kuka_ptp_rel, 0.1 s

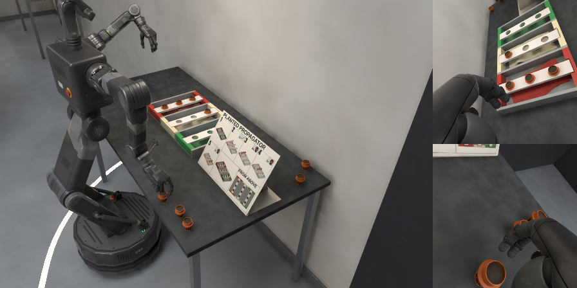R joints 23 109 -111 128 -14 -57 168, 37 -546 65, 0 0 -100, 28 -96 0, 52, tips 15 13 124, 24 81 126, 6 80 125, -10 40 66, -21 39 60. L joints 67 41 -31 70 89 -103 -55, 521 295 334, -1 0 -100, -20 98 0, 72, tips 15 -3 124, 24 -90 126, 6 -90 125, -10 -40 66, -21 -39 60. Torso joints 391. Base. Camera -545 -1579 1157, 53 61 -59, 76 -65 1

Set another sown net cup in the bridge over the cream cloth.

R: PTP_REL {A1 0.07, A2 -0.88, A3 -0.23, A4 -0.73, A5 -0.04, A6 -0.17, A7 0.34}
R: GRIP(52.7)
L: GRIP(71.7)
